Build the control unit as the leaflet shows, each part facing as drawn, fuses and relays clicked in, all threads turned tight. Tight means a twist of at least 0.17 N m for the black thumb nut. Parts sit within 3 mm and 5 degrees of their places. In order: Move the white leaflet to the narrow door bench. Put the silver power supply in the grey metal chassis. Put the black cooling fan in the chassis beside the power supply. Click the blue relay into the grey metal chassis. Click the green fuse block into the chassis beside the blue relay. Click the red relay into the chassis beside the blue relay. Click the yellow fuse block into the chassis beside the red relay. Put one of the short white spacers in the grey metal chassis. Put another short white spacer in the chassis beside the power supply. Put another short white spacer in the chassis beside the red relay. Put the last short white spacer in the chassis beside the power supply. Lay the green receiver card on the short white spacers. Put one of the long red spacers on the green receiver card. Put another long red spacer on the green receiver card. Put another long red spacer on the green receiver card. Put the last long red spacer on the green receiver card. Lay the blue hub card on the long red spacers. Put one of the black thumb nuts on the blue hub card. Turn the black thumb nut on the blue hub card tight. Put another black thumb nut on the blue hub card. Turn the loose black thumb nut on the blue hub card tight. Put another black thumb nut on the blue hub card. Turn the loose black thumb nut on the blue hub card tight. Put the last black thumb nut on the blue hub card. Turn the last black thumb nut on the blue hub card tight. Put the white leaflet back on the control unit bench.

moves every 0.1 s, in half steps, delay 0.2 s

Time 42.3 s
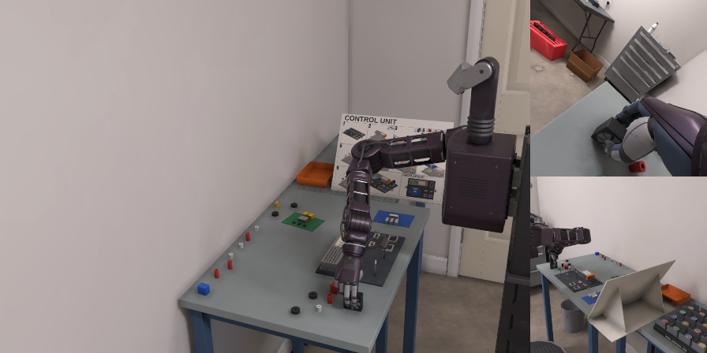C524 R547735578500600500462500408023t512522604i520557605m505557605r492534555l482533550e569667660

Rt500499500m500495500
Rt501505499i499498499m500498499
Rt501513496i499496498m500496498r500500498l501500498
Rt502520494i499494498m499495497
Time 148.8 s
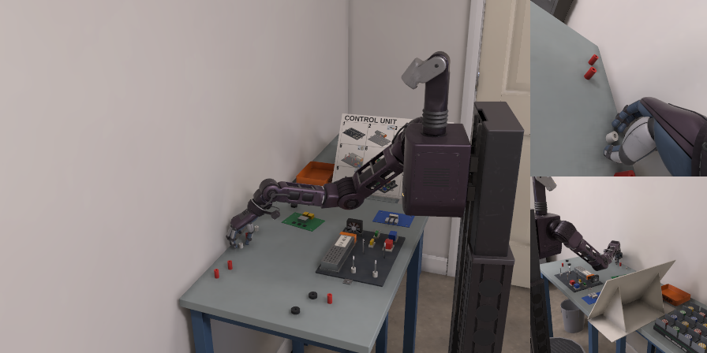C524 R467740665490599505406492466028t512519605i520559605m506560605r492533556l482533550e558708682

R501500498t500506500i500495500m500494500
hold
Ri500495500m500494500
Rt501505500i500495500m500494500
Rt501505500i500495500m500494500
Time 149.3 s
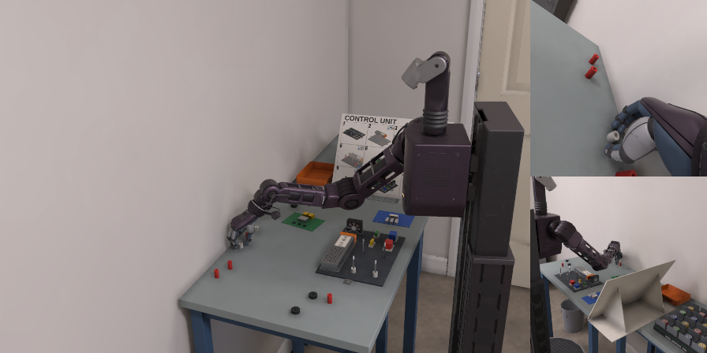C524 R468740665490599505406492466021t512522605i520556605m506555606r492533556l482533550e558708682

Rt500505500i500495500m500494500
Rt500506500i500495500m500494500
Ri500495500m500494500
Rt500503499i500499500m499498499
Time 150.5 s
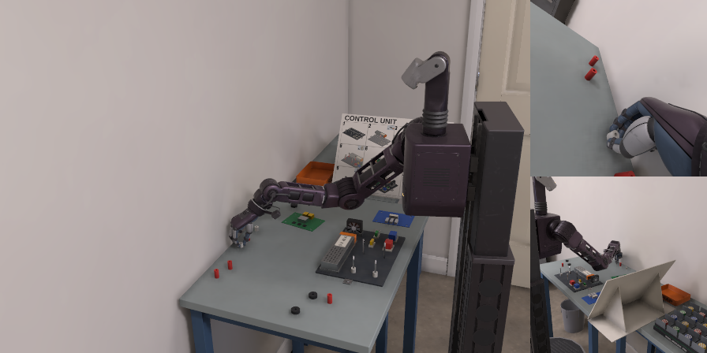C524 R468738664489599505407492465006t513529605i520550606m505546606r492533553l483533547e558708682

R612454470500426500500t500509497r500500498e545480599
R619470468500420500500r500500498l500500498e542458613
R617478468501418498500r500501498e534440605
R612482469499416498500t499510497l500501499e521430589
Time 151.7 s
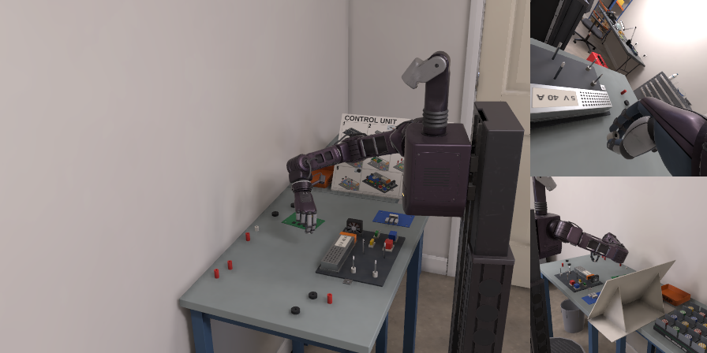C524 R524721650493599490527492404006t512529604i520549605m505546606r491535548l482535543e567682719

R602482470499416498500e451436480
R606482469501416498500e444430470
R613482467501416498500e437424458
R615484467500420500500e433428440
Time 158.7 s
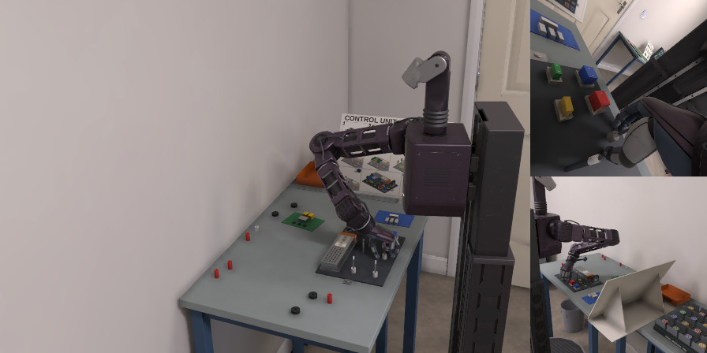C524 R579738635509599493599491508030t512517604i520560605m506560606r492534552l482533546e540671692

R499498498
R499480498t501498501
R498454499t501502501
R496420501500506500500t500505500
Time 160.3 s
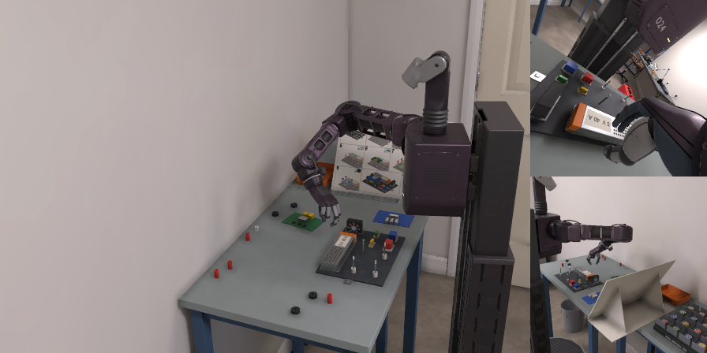C524 R536719660497599489558493419028t512519604i520560605m506560606r492534555l482532550e565655725

R392506560503586503500
R388506561503584503500
R386506560503582503500
R386510560503578503500
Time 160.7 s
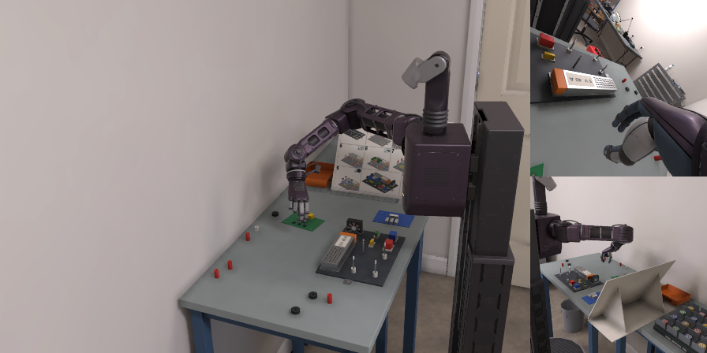C524 R515721672491599494504495400028t512519604i520560605m506560606r492534555l482532550e569655727

R395518556504568501500
R413526547504554501500
R433532533501540502500
R460534518501528502500
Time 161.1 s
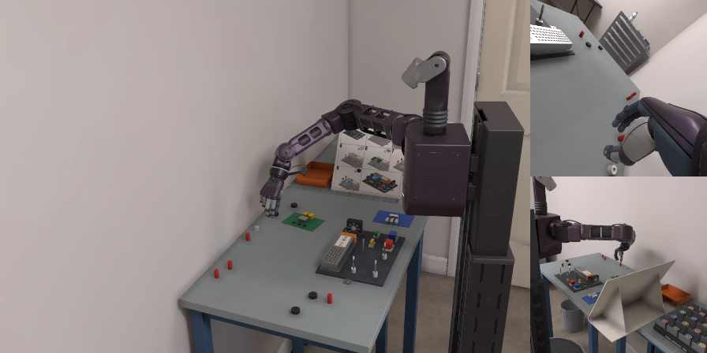C524 R493723685489599501454496411028t512519604i520560605m506560606r492534555l482532550e564655724

R482530505502516501500
R494518498502508501500
R499506496
hold
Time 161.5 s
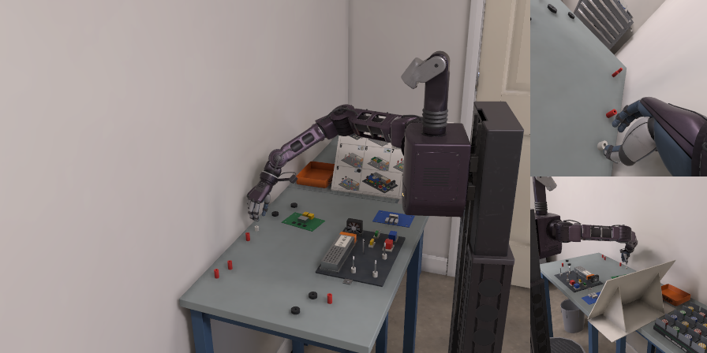C524 R483729690490599504436497423028t512519604i520560605m506560606r492534555l482532550e559658720

hold
R501500498
R496508501
R491518504
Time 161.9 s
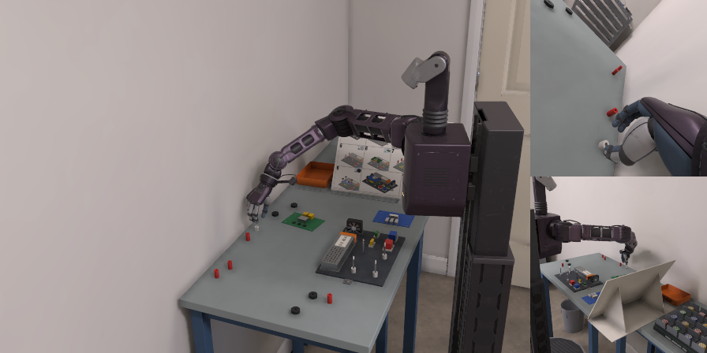C524 R483730690489599505435497424028t512519604i520560605m506560606r492534555l482532550e559658720

R488534505
R489544503
R494540500
R498528499
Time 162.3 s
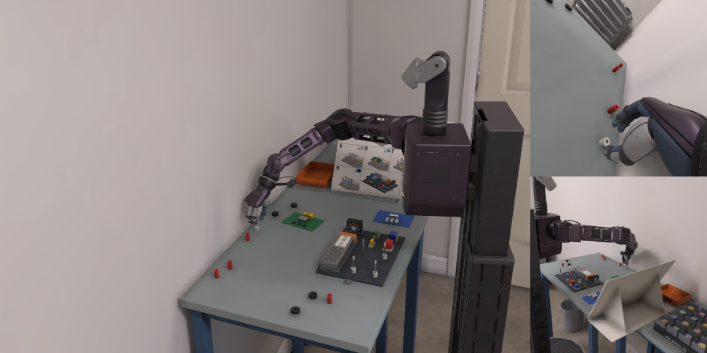C524 R481733691489599505435497424028t512519604i520560605m506560606r492534555l482532550e558662718

R501514498
hold
hold
hold
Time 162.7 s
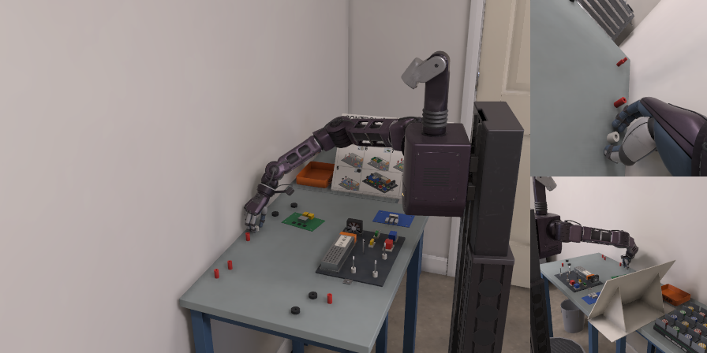C524 R480740691489599505435497424028t512519604i520560605m506560606r492534555l482532550e556667716

R500498500t500505500i500495500m500494500
hold
Rt500505500i500495500m500494499
Rt500504500i500495500m500494499
Rt500504500i500495500m500494500
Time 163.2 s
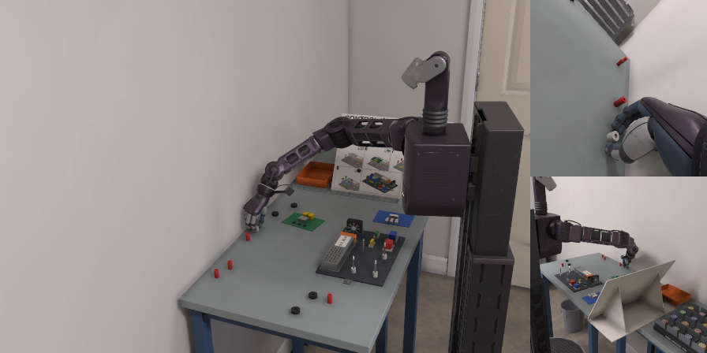C524 R480740692489599505435497424019t513523604i520555605m506555606r492534555l482532550e556667716

Rt500504500i500495500
Rt500504500i500495500m500495500
Rt500505500i500495500m500494500
Rt500501500i500499500m500498500
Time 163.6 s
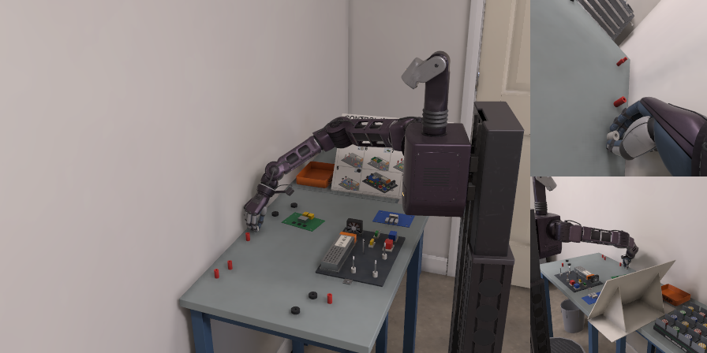C524 R480740692489599505435497424010t513527605i520550605m506549606r492534555l482532550e556667716

Rt501506498i499498499m499498498
Rt501511496i499496498m499497497r500500497l500500498
hold
Ri499494498m500495498l501500498
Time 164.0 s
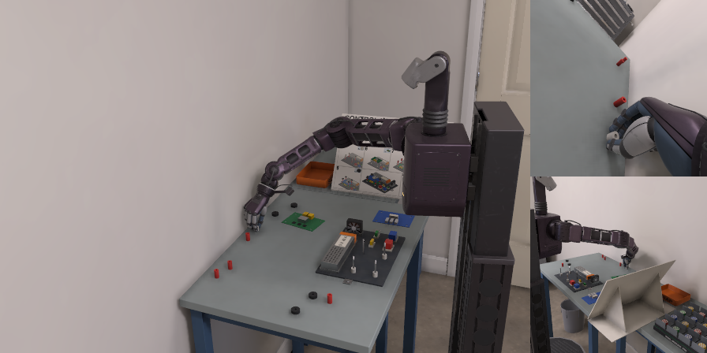C524 R480740692489599505435497424007t513528605i520549606m505547605r492534555l482532550e556667716

Rr500500498l501501498
R501496498r500500498
R503482497500498500500
R508464494500494500500r500500498l500500498
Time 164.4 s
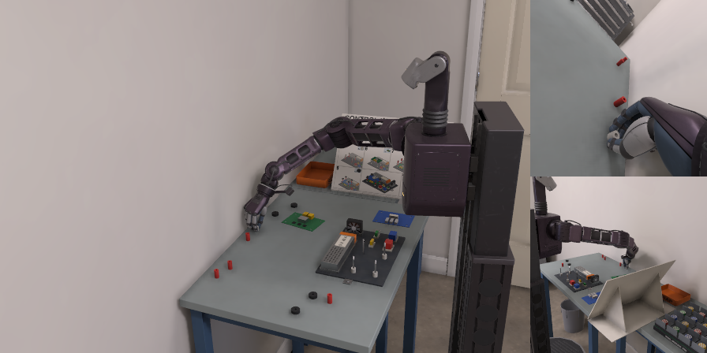C524 R480740692489599505435497424006t513529604i520548605m505547605r492534552l483533547e556667716

R534448480500478500500
R567440460500462500500
R594442443500446500500r500501498l500501499
R612454433500436500500
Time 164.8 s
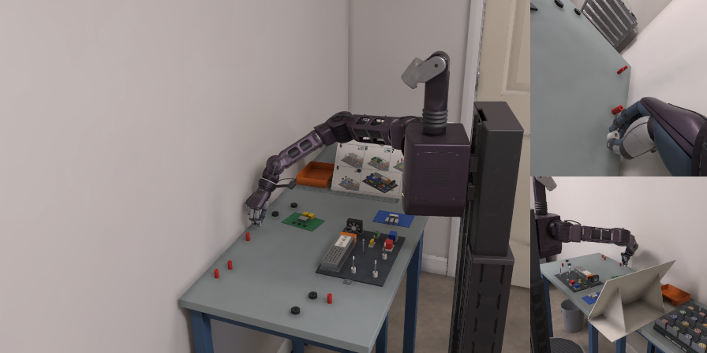C524 R484733689489599504442497418006t513529604i520548605m505547605r492534550l482533545e558663718

R617466428500428500500
R619472429500424500500
R619472429499420498500r500501499l500501499
R619474429499418498500e503484503
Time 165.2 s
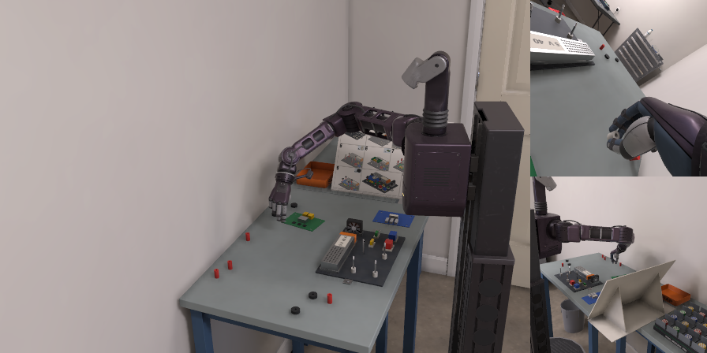C524 R505725677487599499482497402006t513529604i520548605m505547605r492535548l482534544e567657726

R617474428499416498500e493484496
R618474426501416498500
R617474428501420498500
R617474428501422498500
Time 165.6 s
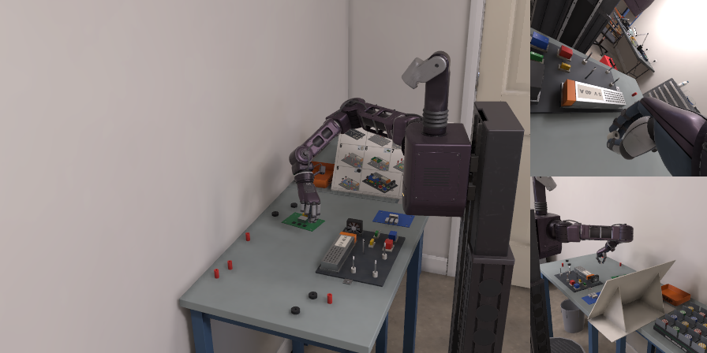C524 R528719663490599493536497407006t513529604i520548605m505547605r492536548l482535543e569654727

R617480430499428498500
R612486431499436498500
R597504441500448500500
R575522454500460500500
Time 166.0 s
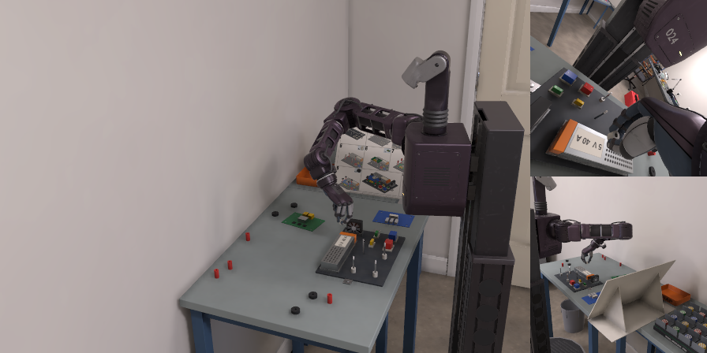C524 R551715650495599489577497436006t513529604i520548605m505547605r492536548l482535543e563652723

R545532471499476498500
R520534487499488498500
R505524495
hold
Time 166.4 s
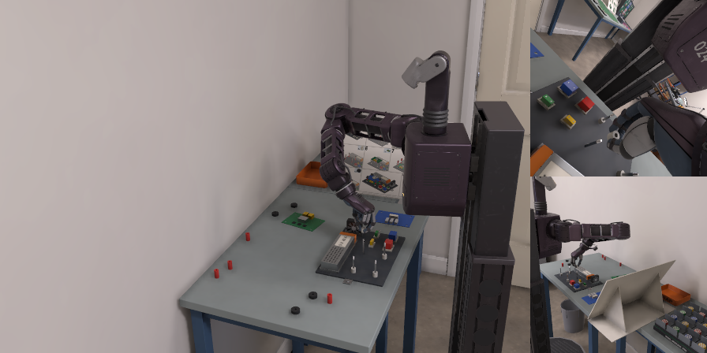C524 R564719642498599488590497456006t513529604i520548605m505547605r492536548l482535543e555655716

hold
R501500498
hold
hold
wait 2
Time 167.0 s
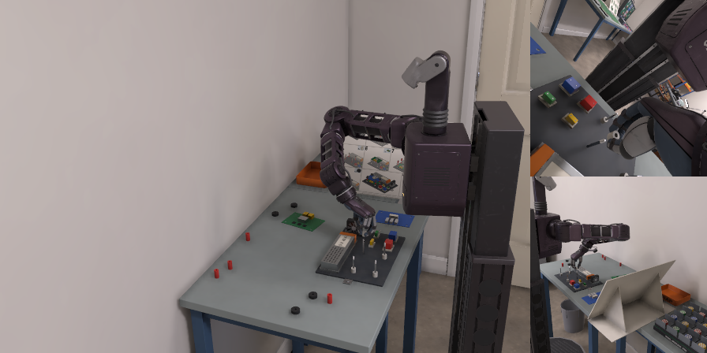C524 R564722642498599488590496457006t513529604i520548605m505547605r492536548l482535543e554657716

R500500500
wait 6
R499502496
R499504496502500499500
R499508498505500495500
R499512498506500493500e486500484
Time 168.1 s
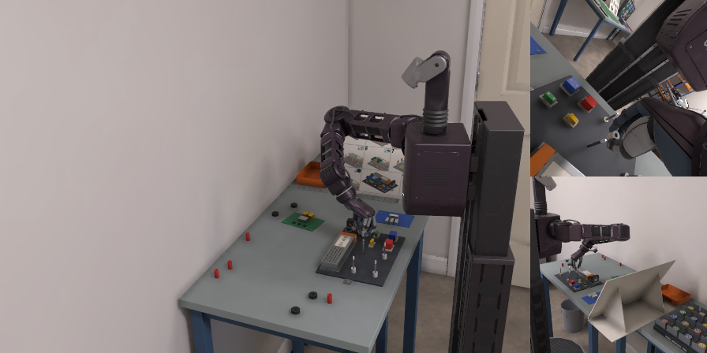C524 R564722642498599488590496457006t513529604i520548605m505547605r492536548l482535543e554657716

R499514498505500495500t500509498m500497499r499501499e490502491
R499514498e494506492
R501510498
R501508498
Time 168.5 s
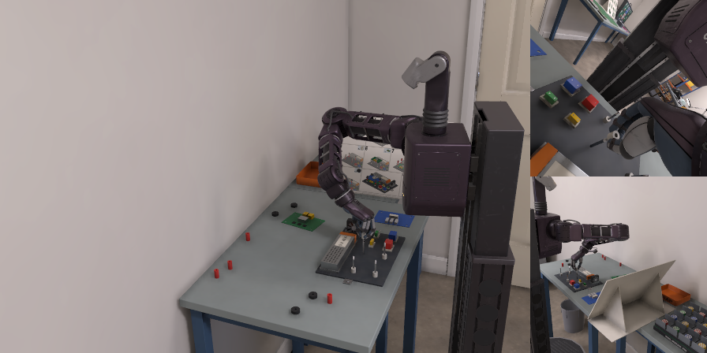C524 R564724642502600491590495457006t513529604i520548605m505547605r492536547l482535543e552658713

hold
hold
hold
R501502498
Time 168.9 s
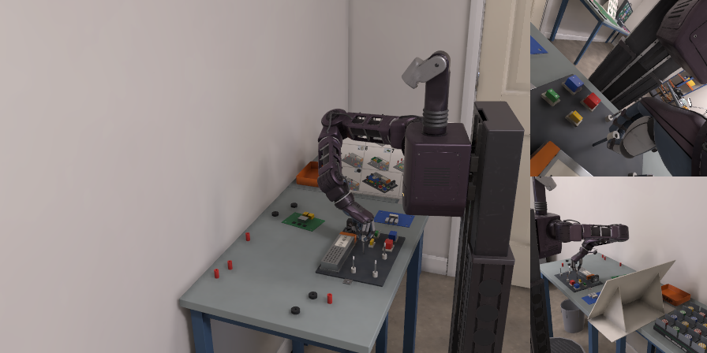C524 R564726642502600492590495457006t512529605i520548605m505547606r491536547l482535543e552659713

R501506498
R501510498501500498500
R501512498
R501510498
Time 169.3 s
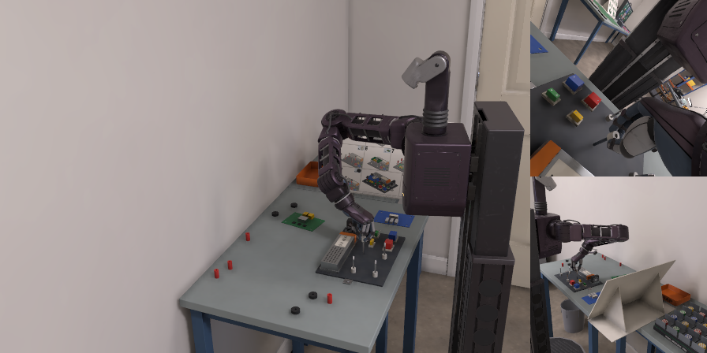C524 R564726642502600492590495457006t512529605i520548605m505547606r491536547l482535543e552659713

R501508498
hold
R501502498
hold
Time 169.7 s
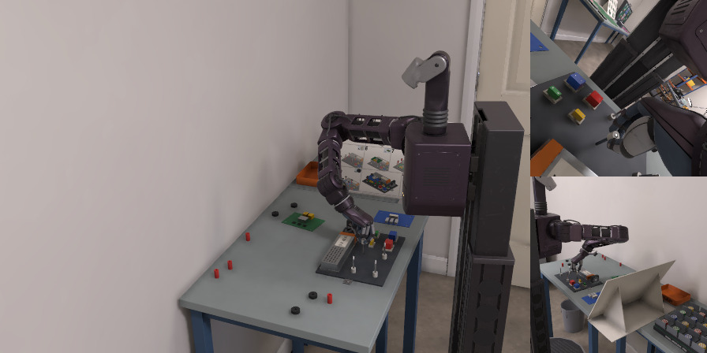C524 R564728642503600492590494457006t512529605i520548605m505547606r491536547l482535543e552661712

hold
R501506498
R501512498t502510497m500496498
R501522498
R501530498
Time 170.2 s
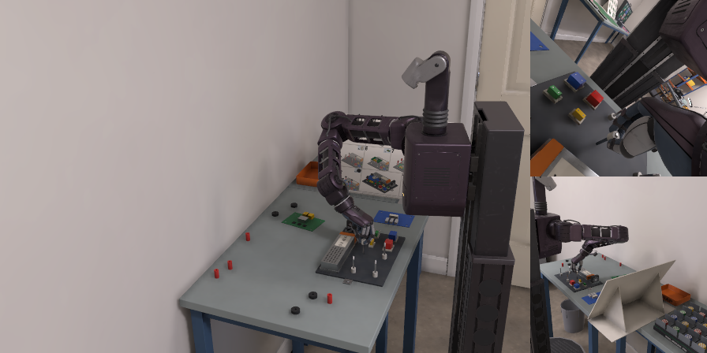C524 R564729642502600492590494457006t512529605i520548605m505547606r491536547l482535543e552661712

R501536498
R501536498
R502528499
R501518498
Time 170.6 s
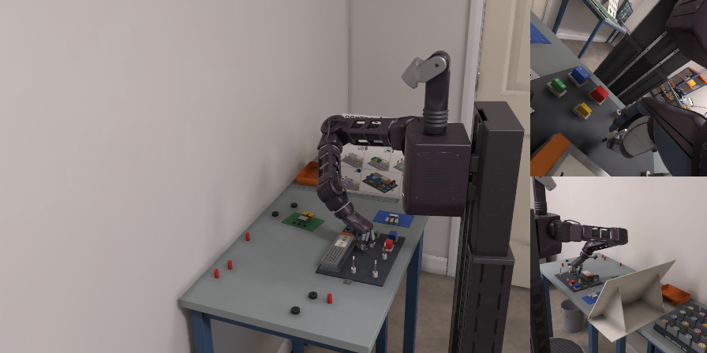C524 R563735642503600492590494457006t513529605i520548605m506547605r491536547l482535543e551664711

R501508498
hold
hold
Rt500505499i499497499m500498499
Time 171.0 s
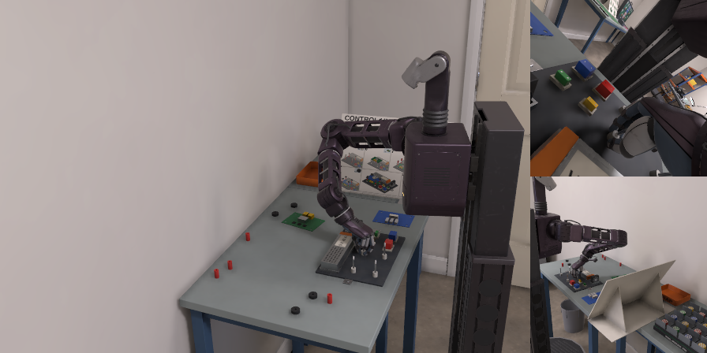C524 R564739642503600492590494457006t513529605i520548605m506547605r491536547l482535543e551667711

Rt500499500i500499500m500499500
Rt500498500i500502500m500502500
Rt500496500i500504500m500504500
Rt500490500i500510500m500511500r500500501l500500501
Rt500489499i500510499m500512499r500498505l500500503
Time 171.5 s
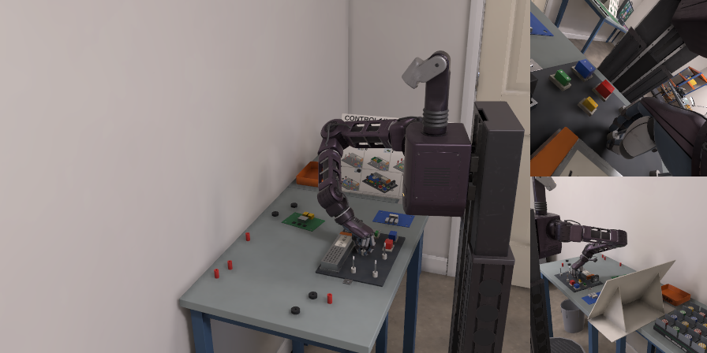C524 R564739642502600492590494457009t512528605i520550606m506549606r491536547l482535543e551667711

Rt500490500i500506500m500507500r500499503l501498503
Rt500493500i500501500m500501500r500498505l501498505
Rr500500503
Rl500499503
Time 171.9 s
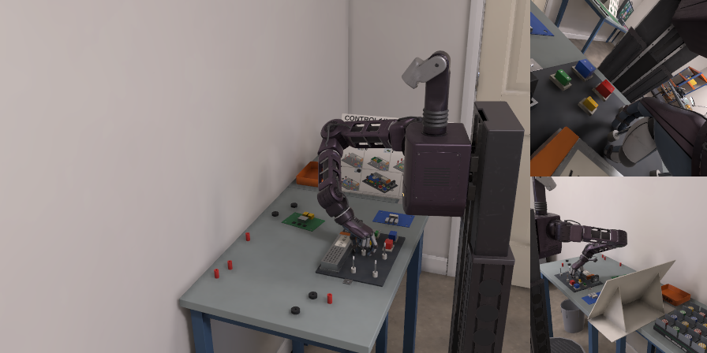C524 R564739642502600492590494457028t512519604i520559605m506560605r491535551l482534546e551667711

R501494498t501498500r500500502
R501480498l500500501
R501460498t500503500
R501442498t500504500
